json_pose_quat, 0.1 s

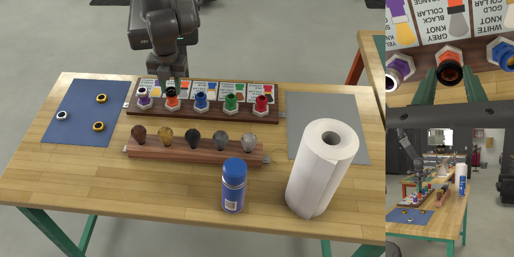R 462 24 859, 0 0 -100, 27 96 0, 35. Camera 1212 88 1566, -64 -1 -77, 6 100 -6
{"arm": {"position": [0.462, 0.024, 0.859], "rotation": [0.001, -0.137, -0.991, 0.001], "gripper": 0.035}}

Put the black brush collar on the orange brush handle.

{"arm": {"position": [0.463, 0.024, 0.856], "rotation": [0.002, -0.231, -0.973, 0.001], "gripper": 0.027}}
